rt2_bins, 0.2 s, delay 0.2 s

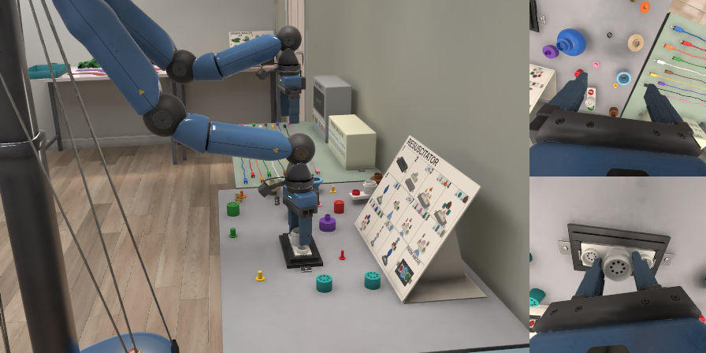R 560 -274 45, 0 0 -100, -19 98 0, 46. L 628 85 266, 0 0 -100, 0 100 0, 94. Base. Camera 246 -1444 623, 18 93 -33, 98 -20 -3

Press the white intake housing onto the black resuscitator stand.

0 128 128 128 128 128 128 89 128 128 128 128 128 128 0 128 128 128
